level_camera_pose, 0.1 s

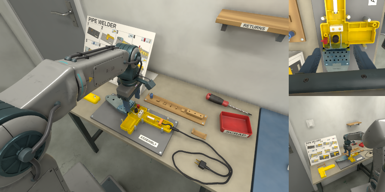R -63 490 410, 0 100 1, -47 1 -88, 66. Camera 567, -2 74 67, 100 3 0
R484622353500600501453501412066

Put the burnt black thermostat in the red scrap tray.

R486626352500600500450500413066
